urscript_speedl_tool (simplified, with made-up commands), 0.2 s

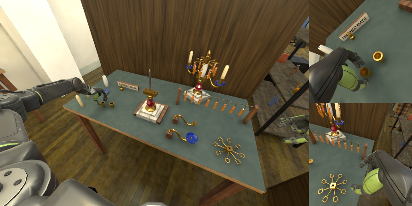R 478 370 249, -46 87 20, 41 0 91, 34, tips 15 13 124, 16 80 126, 6 43 74, -10 40 66, -21 39 59. L -355 526 598, 0 100 0, -41 0 -91, 38, tips 15 -20 125, 24 -73 126, 6 -73 125, -10 -40 66, -21 -39 60. Base. Head 24 42. Camera 571, 0 67 74, 100 0 0

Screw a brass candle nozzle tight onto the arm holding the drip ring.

right: speedl(in_tool([0.000, 0.000, 0.000, 0.00, 0.00, 0.00]), a=5)
right: rq_move(165)
right: set_thumb([0.000, 0.000, 0.000])
right: set_index([0.000, 0.000, 0.000])
right: set_middle([0.000, 0.000, 0.000])
right: set_ring([0.000, 0.000, 0.000])
right: set_little([0.000, 0.000, 0.000])
left: speedl(in_tool([0.010, 0.003, 0.053, 0.00, 0.00, 0.00]), a=5)
left: rq_move(166)
left: set_thumb([0.000, -0.006, -0.002])
left: set_index([0.000, 0.007, -0.003])
left: set_middle([0.000, 0.006, -0.003])
left: set_ring([0.000, 0.000, 0.000])
left: set_little([0.000, 0.000, 0.000])
set_base([0.000, 0.000, 0.00])
set_head([0.00, 0.00])
